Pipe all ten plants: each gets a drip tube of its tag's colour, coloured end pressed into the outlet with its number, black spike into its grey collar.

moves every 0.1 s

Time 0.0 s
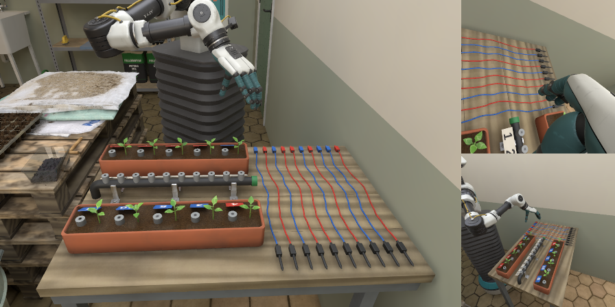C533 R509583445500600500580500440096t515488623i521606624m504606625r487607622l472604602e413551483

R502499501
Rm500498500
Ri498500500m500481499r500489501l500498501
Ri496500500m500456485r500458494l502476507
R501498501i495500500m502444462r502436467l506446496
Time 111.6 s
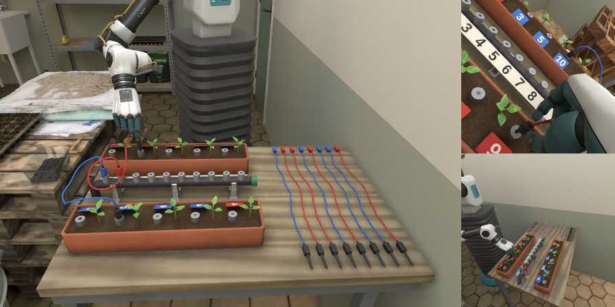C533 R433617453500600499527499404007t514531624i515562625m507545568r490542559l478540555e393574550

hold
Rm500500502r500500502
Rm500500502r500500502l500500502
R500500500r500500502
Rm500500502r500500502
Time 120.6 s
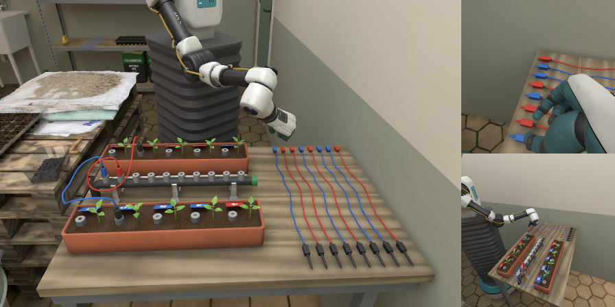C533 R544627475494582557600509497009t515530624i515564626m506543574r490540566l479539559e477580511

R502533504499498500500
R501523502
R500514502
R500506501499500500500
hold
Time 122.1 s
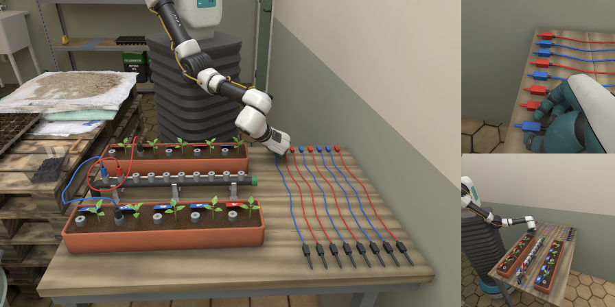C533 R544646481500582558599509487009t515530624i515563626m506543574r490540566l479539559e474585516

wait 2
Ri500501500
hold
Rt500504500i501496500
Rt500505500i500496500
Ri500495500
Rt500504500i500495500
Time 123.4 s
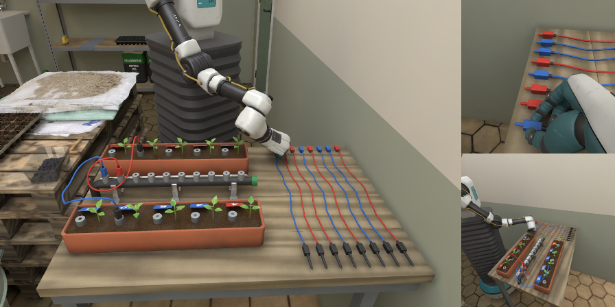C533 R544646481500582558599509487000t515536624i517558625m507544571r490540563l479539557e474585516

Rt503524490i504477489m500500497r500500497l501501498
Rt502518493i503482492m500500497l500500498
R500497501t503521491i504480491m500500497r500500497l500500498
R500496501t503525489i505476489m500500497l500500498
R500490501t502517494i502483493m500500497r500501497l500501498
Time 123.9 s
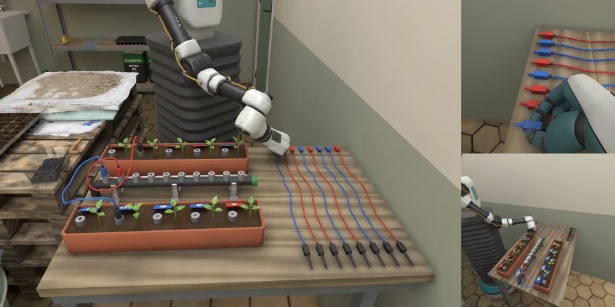C533 R544646481500582558599509487000t515536624i517558625m507544567r490540559l479540554e474585516

R501484501t502513496i501487495m500500497r500501497l500501498
R501473501m500500497l500501498
R500463501501500501500m500501498r500501498
R500453500502500501500l500501499
R500447500503501500500t502517493i503484493m500501499r499502499
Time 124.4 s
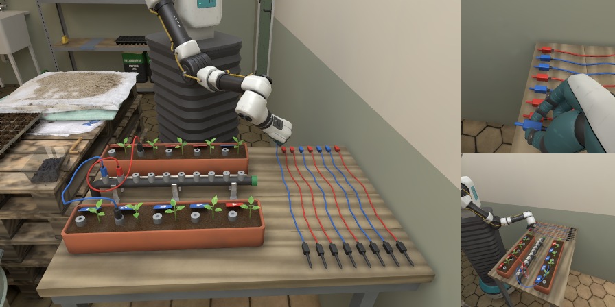C533 R544631481500581558599510487001t516535624i516558625m507545563r490542556l478541551e474586519

R501443499t502521492i503481492
R500442499500501500500t502524490i503478490
R500440498498502500500t503526489i503474488
R500442497498504499500t504529486i504472485
R500443494496506497500t505530485i504470484
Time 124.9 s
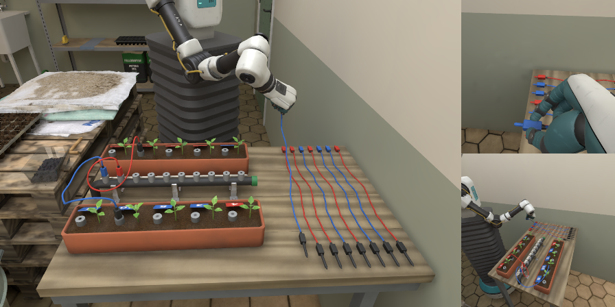C533 R544602479503582558598508483000t515536624i518558625m507545562r490543556l478542551e476584518

R500445491495508496500
R501447487493510495500t504523490i504477489
R501451482493511496500t503515495i503484494m500500499r500501499l500501499
R500460474493514499500t502512496i502487495l500500499
R497472467493517503500
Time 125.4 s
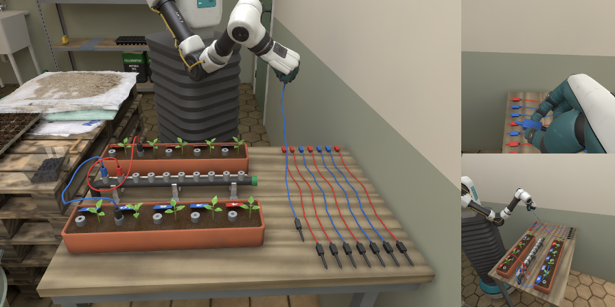C533 R544577470518587546593499464001t516536624i517558625m507545562r490543555l478542550e479580512

R494487460494519506500m500500501
R490498455495521508500t502515494i503485494r500500501l501500501
R487506452495522510500t502518493i504482493
R485509452494522511500t502521492i504479491
R482511453493521511500t502524490i503476489
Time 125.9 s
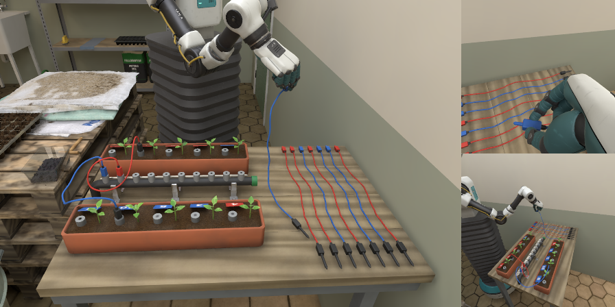C533 R539577446519593530573507432001t516536624i519558625m507545563r490543556l478542551e480574504

R478512454493520511500t503527488i502473486
R473512457493520513500t504530486i504470484
R468511461494520514500
R462510468495519516500
R457508474496518518500
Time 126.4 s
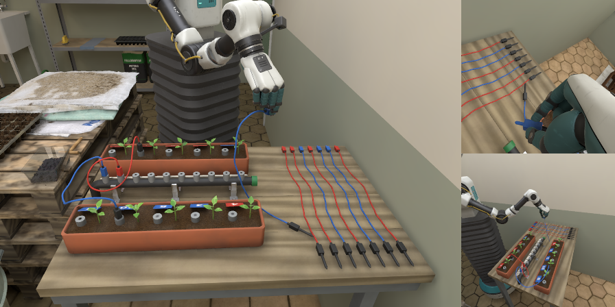C533 R524583423505599516543512411000t516536624i516558625m507545563r490544556l478542551e478571498

R454506482497518519500
R451506489499518520500
R449506495501518521500
R448506498501518522500
R448507500501518522500
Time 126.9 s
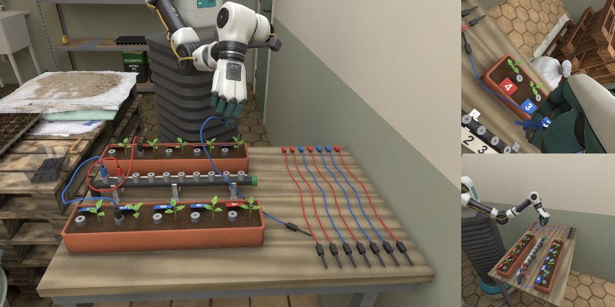C533 R498586416476595517507520402000t516536624i516558625m507545563r490544556l478542551e475570495

R447508502501518522500
R448509503500518521500
R449512503500517521500
R450515504499516521500
R450518504499514522500t504527488i505473487
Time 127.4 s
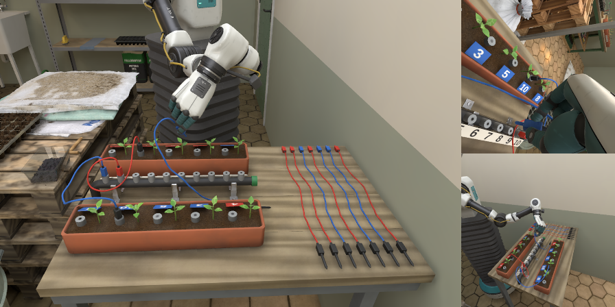C533 R470592417450581529469515406000t516536624i516558625m507545563r490544556l478542551e467573493

R452521505498512521500t503519493i504481492m500500499r500500499l500500499
R454525505498510520500t502512496i502487495
R458531506498507518500
R463535507498504516500
R471537508499502513500m500500501
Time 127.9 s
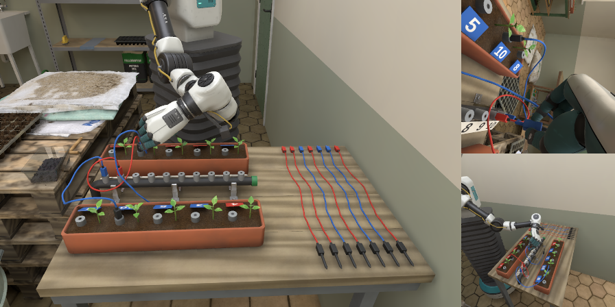C533 R446607419431562536452498412001t516535624i516558625m507545562r490543555l478542550e458579495

R478536507499501510500
R486530505500500506500
R493521503500499503500
R497512502t502515495i502485495l500500501
R500506502t502513495i502487495
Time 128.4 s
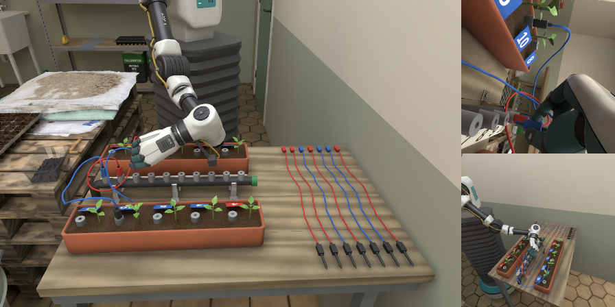C533 R439621421424554536453493412001t516535624i516558625m507545563r490543555l478542550e456580497

hold
hold
R500498501
hold
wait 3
R500497502
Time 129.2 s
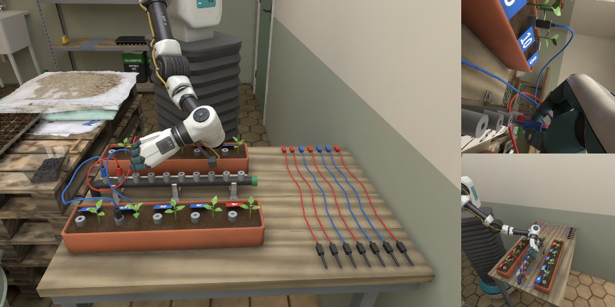C533 R439622421425555536453493412001t516535624i516558625m507545563r490543555l478542551e456580497

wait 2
R500498501
hold
R500499500501500500500
R500502500504500499500t500513496l501500500
R500504500504500498500
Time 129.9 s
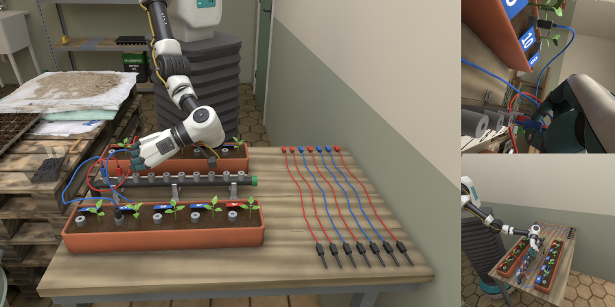C533 R439622421425554538453495412001t516535624i516558625m507545563r490543555l478542551e457580496

R500505500
R500504501
R500500502500500500500
hold
hold
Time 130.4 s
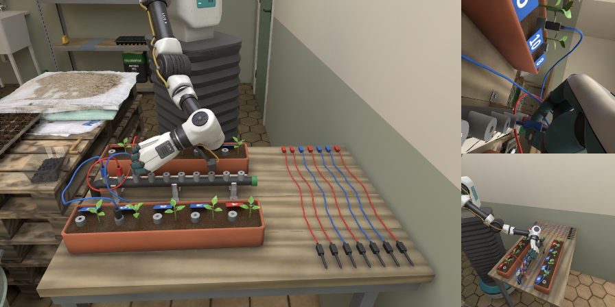C533 R439624420425554539453498412001t515535624i516558625m507545563r490543555l478542551e457579495

hold
hold
R501501503500497500500
R501504504500494500500
R500506505500492500500t502515495i503485494
R500507505500492500500t503517493i504481492
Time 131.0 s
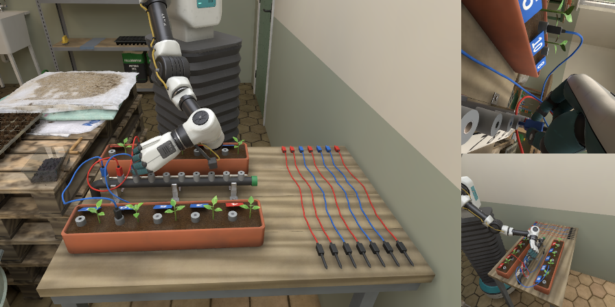C533 R439625421423554533459497409001t514536624i516559625m507545563r490543555l478542551e455582498

R500507505501492500500t504520492i504478490
R500507505501492500500t505523491i504474488
Rt506525489i503471485
R500505505501498499500t507528487i504469483
R499504504i506469484
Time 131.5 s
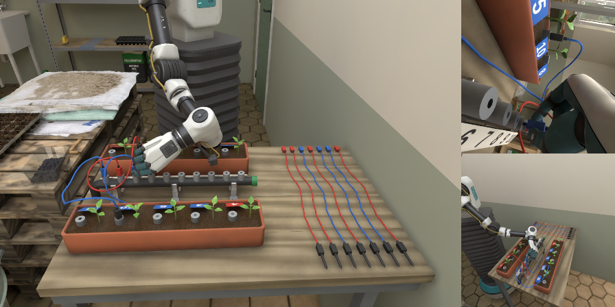C533 R439626421420554525468497405000t512537623i516558625m507545563r490543555l478542551e453586503

Rt509528487
hold
R499503504
R499499502500500500500
R500496501
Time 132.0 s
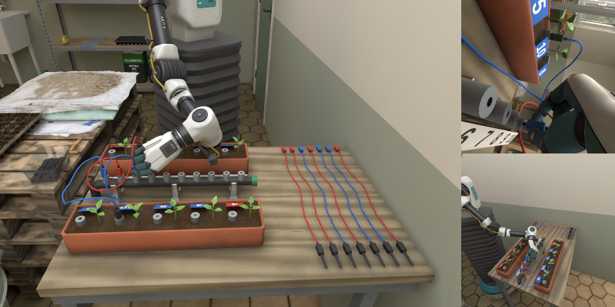C533 R439626421420554525469497405000t513537623i516558625m507545563r490543555l478542551e452586503

R500495501
Rt507526488i505473486
Rt506518493i503480492m500500499
hold
Rt505516495i503484494
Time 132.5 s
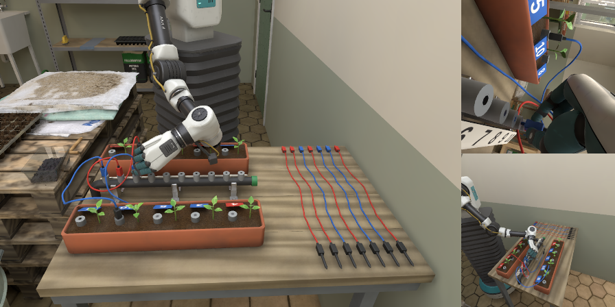C533 R439625421420554525469498405001t515536624i516558625m507545562r490543555l478542551e452586503

Rt505519493i504481492
Rt505523491i504478490m500500501
Rt504521492i502479491
R500498501499500499500t502510497i499488496
R500499502499500498500t500499500i496499499m500500499
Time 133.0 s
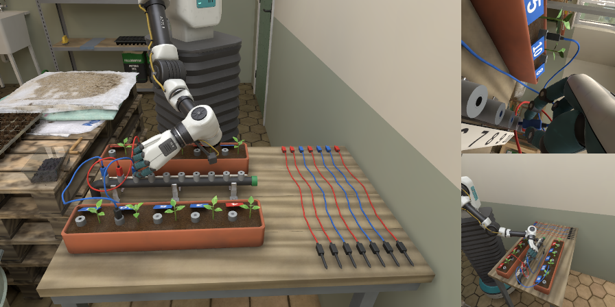C533 R439625421420554525468497405000t516536624i528556625m507545563r490543555l478542551e452586503

R500499503499499492500t500497500i490504500m500500499
R498497503497498485500t501497500i497503500
R496495503494497478500i499502500
R494494503493496473500i499501500
R493492503493496470500t500499500m500500501
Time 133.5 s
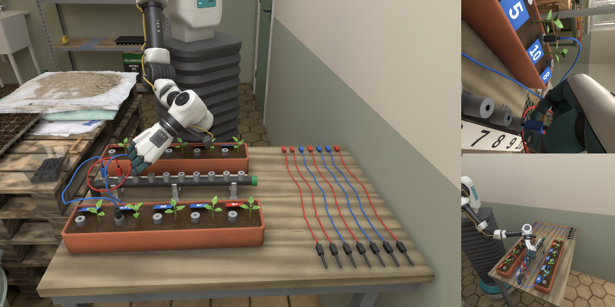C533 R438625421439577517472499404006t516532624i518561625m507545562r490543555l478542551e440590508

R493490503493496469500i498501500m500499505r500499502l500499501
R494487503492495469500t499499500m499500507r500498506l501498505
R495486503492495471500m499501507r500496506l500498504
R496487503494496473500i499501500m500500505r500498506l501498506
R497490503495497477500r500500504
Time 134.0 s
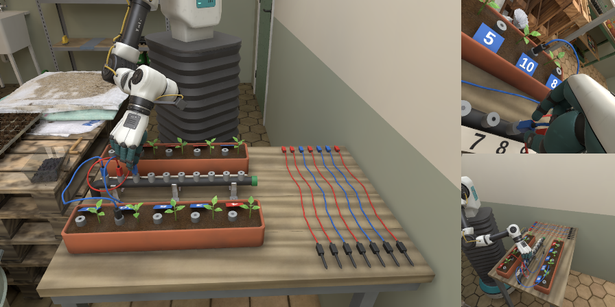C533 R436621422485599503480500402007t515532624i516562625m506545570r490540562l478540556e405585512

R498493502497498483500m500500502r500501503l501499504
R500496501m500500502r500500502
Rr500500502
Rm500500502
Rr500500501
